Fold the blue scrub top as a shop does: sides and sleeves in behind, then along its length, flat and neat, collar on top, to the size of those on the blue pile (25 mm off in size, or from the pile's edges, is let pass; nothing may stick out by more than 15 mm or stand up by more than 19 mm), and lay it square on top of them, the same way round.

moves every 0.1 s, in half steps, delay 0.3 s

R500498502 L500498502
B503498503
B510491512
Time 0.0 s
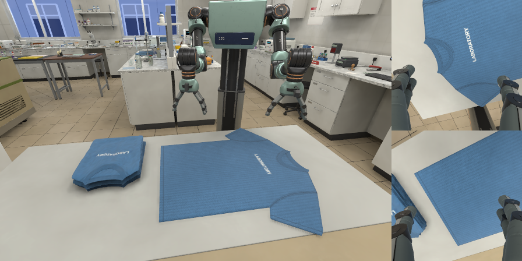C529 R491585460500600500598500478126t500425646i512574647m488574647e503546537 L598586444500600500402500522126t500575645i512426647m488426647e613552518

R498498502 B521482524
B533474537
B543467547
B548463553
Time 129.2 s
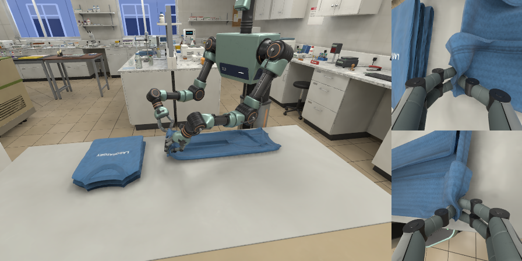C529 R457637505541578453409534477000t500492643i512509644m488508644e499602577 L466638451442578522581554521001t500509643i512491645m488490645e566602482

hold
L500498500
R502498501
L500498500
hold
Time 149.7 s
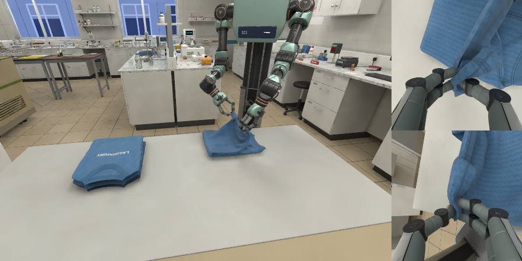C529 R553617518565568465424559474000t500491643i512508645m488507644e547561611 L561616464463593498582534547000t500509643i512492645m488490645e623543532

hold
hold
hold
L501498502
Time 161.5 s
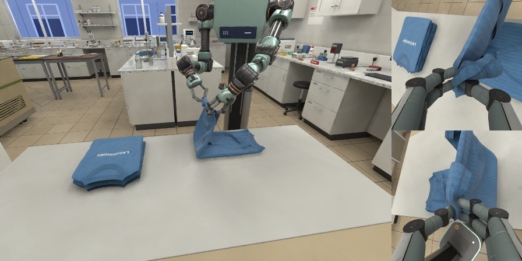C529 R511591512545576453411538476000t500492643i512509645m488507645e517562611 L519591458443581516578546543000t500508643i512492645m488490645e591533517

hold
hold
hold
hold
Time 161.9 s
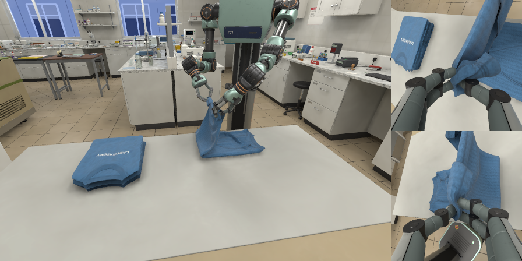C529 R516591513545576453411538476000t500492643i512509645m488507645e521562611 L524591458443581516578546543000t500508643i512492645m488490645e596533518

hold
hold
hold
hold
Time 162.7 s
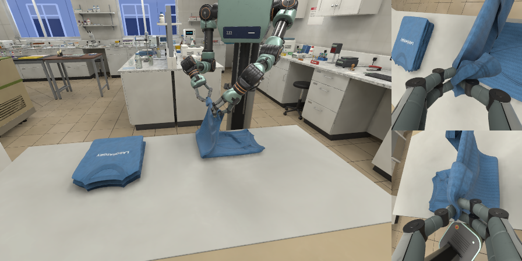C529 R515592513545576453411538476000t500492643i512509645m488507645e522562612 L523591458443581517578546543000t500508643i512492645m488490645e596533518

R503500503 L503500503
R503502503501500497500 L503502503499500498500
R508506503 L508506503499498496500
R510508503501498497500 L510506505497498497500
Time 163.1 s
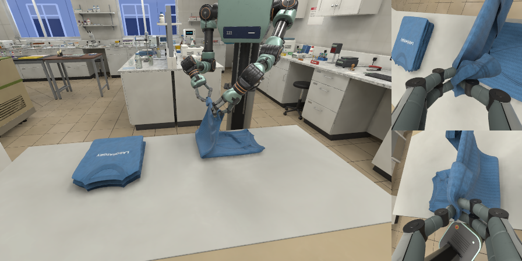C529 R515591513545576453411538476000t500492643i512509645m488507645e522562612 L524591459443581516578546543000t500508643i512492645m488490645e596533518

R512512504502498495500 L513510506496498495500
R514514503502496493500 L516514507495498493500
R517516504502496493500 L516514507495496493500
R517516504502498493500 L517516506497496493500
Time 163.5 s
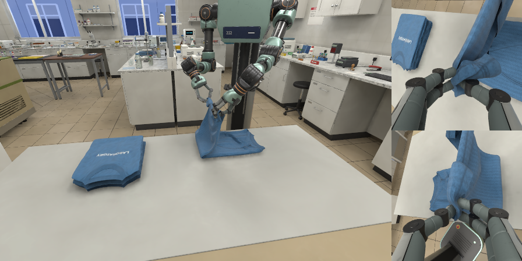C529 R516593513547575454412540476000t500492643i512509645m488507645e522562612 L525593459445582515578545543000t500508643i512492645m488490645e596534519

R517518504503498492500 L517516506496496491500
R517518504503498492500 L517516504495496491500
R517518504503496492500 L517518506495498491500
R517518506503496492500 L517516506495498493500
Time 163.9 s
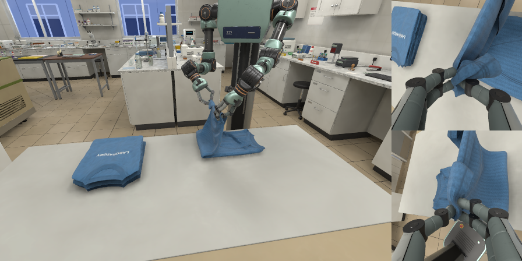C529 R519596513551574456414545475000t500492643i512508645m488507645e523562611 L528596459448585512579542544000t500508643i512492645m488490645e597538522

R517516504503498492500 L517516506495496493500
R519516504502498493500 L517516506495496491500
R519518504502496493500 L517516504496496491500
R517518506503496492500 L517516504497496493500
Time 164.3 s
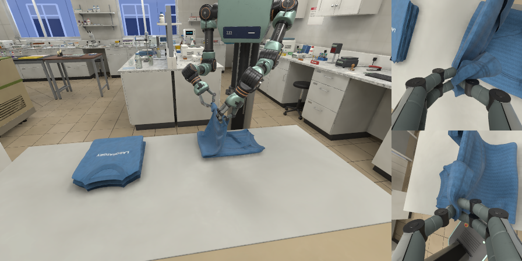C529 R523601514556572459417550474000t500491643i512508645m488507645e523562611 L531600460453588508581539544000t500508643i512492645m488490645e597540525

R517518504503498492500 L517518504495496493500
R517518504503498492500 L517518506495498491500
R517516504502498495500 L517516506495498491500
R515516505502498495500 L517514504495496493500
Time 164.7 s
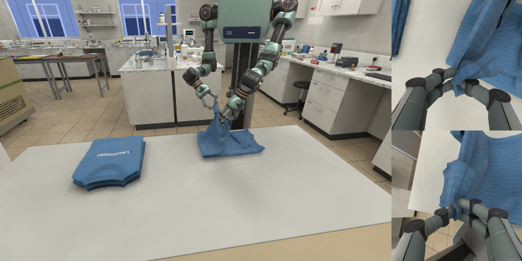C529 R526604515561569462421555473000t500491643i512508645m488507645e523562610 L534604460458591504582536545000t500508643i512492645m488490645e598542527

R512514504502498495500 L512512504498496494500
R510510505502498495500 L510510505498498494500
R508506503 L508506503
R505504502501498497500 L506504504
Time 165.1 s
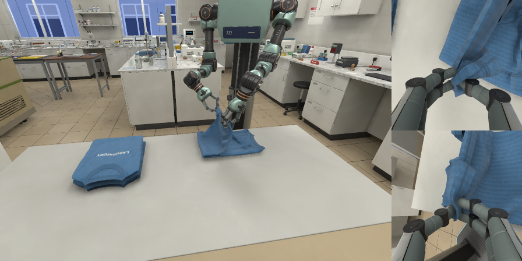C529 R530608515564567464424559474000t500491643i512508645m488507644e524561609 L538608461463593500583533546000t500508643i512492645m488490645e599544530

R503502503 L503500503497498499500
hold
L501498502500500500500
hold
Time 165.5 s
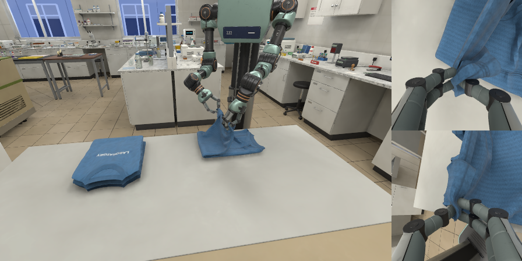C529 R531610515567566465426561473000t500491643i512508645m488507644e524561608 L539610461465594499583531546000t500508643i512492645m488490645e599545531

hold
hold
hold
hold
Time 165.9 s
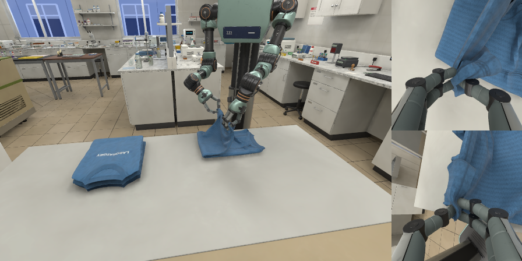C529 R531610515567566466426562473000t500491643i512508645m488507644e524561608 L539610461465594499583531546000t500508643i512492645m488490645e599545531

L500496500
hold
hold
hold
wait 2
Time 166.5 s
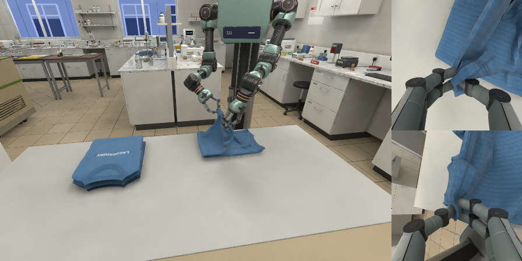C529 R531610515567566466426562473000t500491643i512508645m488507644e524561608 L539610461466594499583531546000t500508643i512492645m488490645e599545531

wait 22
R501504502 L501504504
R501518502e497518497 L501516504e499516496
R501534502e497536497 L503534501e499534496
R501548502e497548497 L503548501e499544496
R501548502e497544497 L500550500e498540494
R501548502e497544497 L501548502e499540496
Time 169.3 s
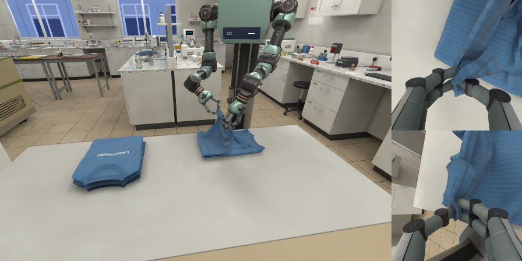C529 R531613515567566466426562473000t500491643i512508645m488507644e524562608 L539613461466594499583531546000t500508643i512492645m488490645e599546531

R501542502e499544498 L501542502e499542496
R501530502e499544498 L501530502e500544500
R501514502e500530500 Le497528499
L501500502
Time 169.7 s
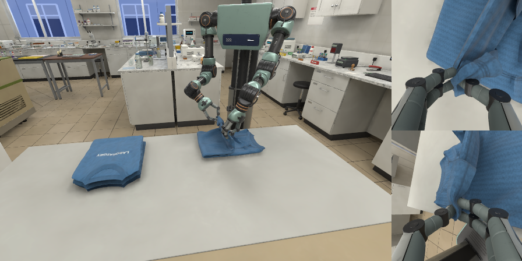C529 R531624515567566466426562473000t500491643i512508645m488507644e523572608 L539623461466594499583531546000t500508643i512492645m488490645e599555530

hold
hold
hold
hold
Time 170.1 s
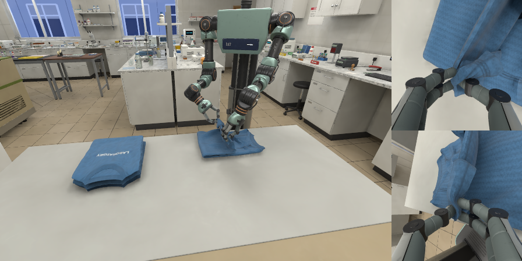C529 R531626515567566466426562473000t500491643i512508645m488507644e524578608 L539626461465594499583531546000t500508643i512492645m488490645e599561531

hold
B499501500
B495508500
B487521500
B479534500
B475539500
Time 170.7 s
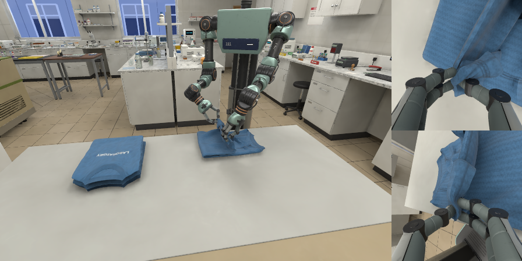C529 R531627515567566466426562473000t500491643i512508645m488507644e524578608 L539626461466594499583531546000t500508643i512492645m488490645e599561531

B478534500
B486523500
hold
hold
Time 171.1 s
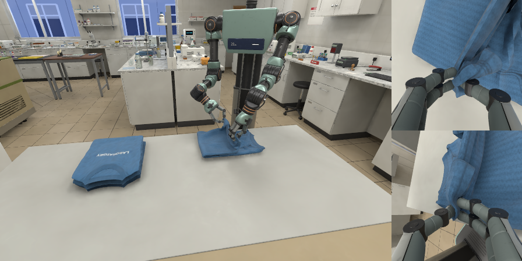C529 R544627517567566466426562473000t500491643i512508645m488507644e537578610 L552626463466594499583531546000t500508643i512492645m488490645e612562533

hold
hold
hold
hold
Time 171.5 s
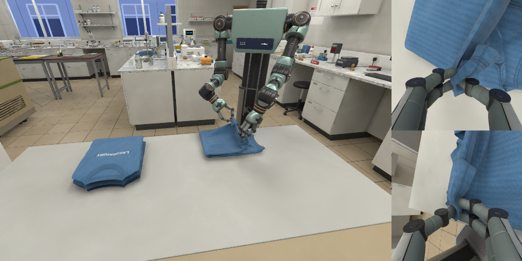C529 R552626518567566466426561473000t500491643i512508645m488507644e543578611 L560626464465594499583531546000t500508643i512492645m488490645e618561533

hold
hold
hold
hold
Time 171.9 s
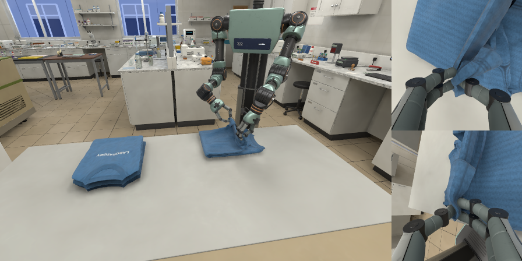C529 R551626518567566466426561473000t500491643i512508645m488507644e543578611 L559626464465594499583531546000t500508643i512492645m488490645e618561534

hold
hold
hold
hold
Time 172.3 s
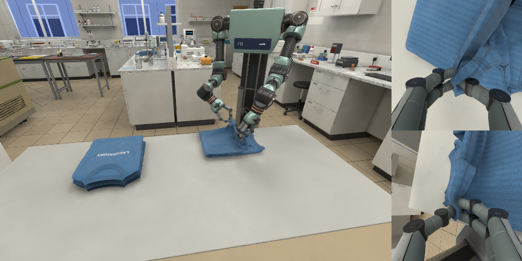C529 R550627518567566466426562473000t500491643i512508645m488507644e543578611 L559626464466594499583531546000t500508643i512492645m488490645e618561533

R503500501 L501500502
R504504500499500498500 L505502502499502498500
R508506503 L510506503499504496500
R510508505499500496500 L514510503499504496500
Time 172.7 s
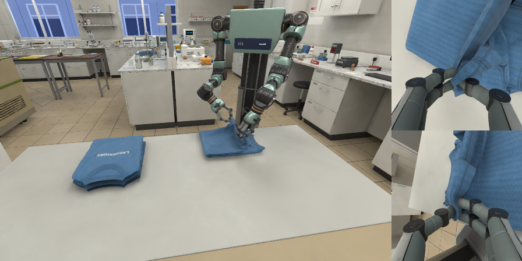C529 R551627518567566466426561473000t500491643i512508645m488507644e543578611 L559626464465594499583531546000t500508643i512492645m488490645e618561533

R513512506500498494500 L517512504498504494500
R515514505500498494500 L517514506498506494500
R514514503498500494500 L517514504498506494500
R514516503498500494500 L519514504498506494500
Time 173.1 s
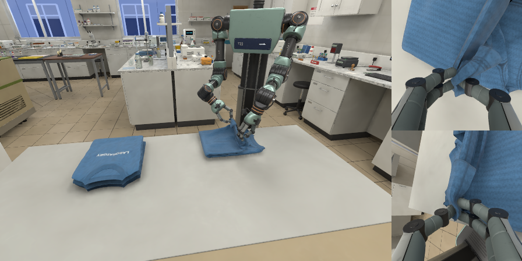C529 R552628518568565465427562473000t500491643i512508645m488507644e544578611 L560628464467594499584530544000t500508643i512492645m488490645e619561533

R515516505500498494500 L519514504496506495500
R514514503 L517514506496506495500
R514514503499500496500 L517514504497506493500
R514514503498500494500 L517514504497506493500
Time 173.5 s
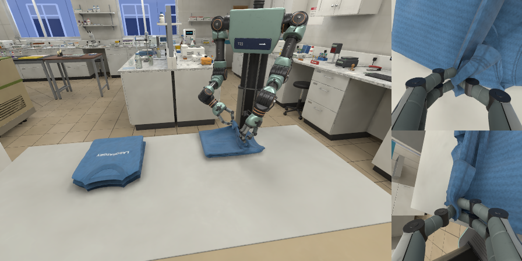C529 R555631519571561465430565472000t500491643i512508645m488507644e544578611 L564631464471596499587527540000t500509643i512492645m488490645e620562534

R515514505500500494500 L516514502498506494500
R515514505500498494500 L519514504498506494500
R514514503 L516512502498506494500
R511510502499500496500 L515510505498506494500
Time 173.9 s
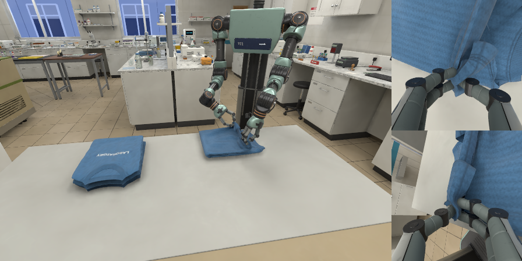C529 R558635519573559466432568471000t500491643i512508645m488507644e544577610 L567634465475597498590524536000t500509643i512492645m488490645e620563535

R510508503499500496500 L510508505
R506504504 L508504503
R501502504 L503502503499500498500
hold
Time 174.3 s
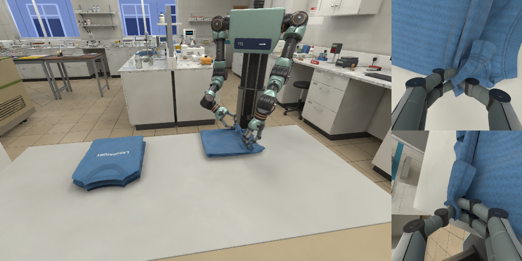C529 R560638519575556466435570471000t500491643i512508645m488507644e544577609 L570637465479598498592521532000t500509643i512492645m488490645e621563535

hold
hold
hold
hold
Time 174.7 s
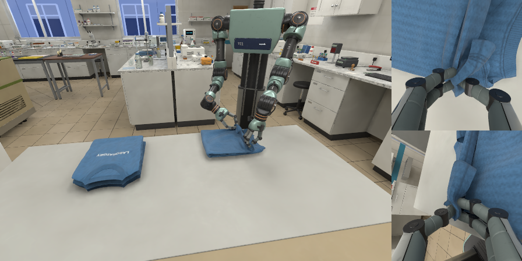C529 R561639520576555466436571471000t500491643i512508645m488507644e544577609 L571638466480598497593520531000t500509643i512492645m488490645e621563535

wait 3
R503496501t500516492i500488495m500489495 Lt500485492i500512494m500513494
Rt500507497i500496499m500497499 Lt500494497i500504498m500505498
R501496502t500495501i500506501m500507501 L501496502t500506502i500494501m500496501
R501496502t500492502i500508502m500509502 Lt500509502i500491501m500493501
R501494502t500486502i500512501m500513502 Lt500513502i500487501m500489501
Rt500491501i500507501m500507501 Lt500508501i500493501m500494501
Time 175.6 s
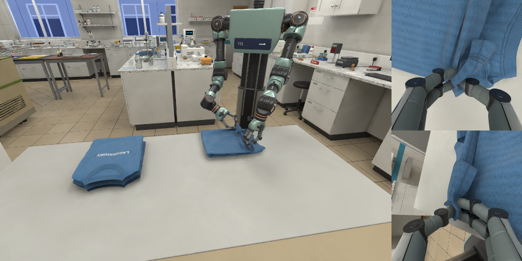C529 R561638519576555466436571471000t500491644i512509645m488508645e544577609 L571638465480598497593520531002t500509643i512491645m488490645e621563535

R501494502t500492500i500508500m500508500 Lt500507501i500493501m500493501
Rt500497500i500504500m500504500 L501496504t500504500m500496500
R501496502t500495500i500505500m500506500 Lt500505500i500495500m500495500
R501496502i500504500 Lt500503500
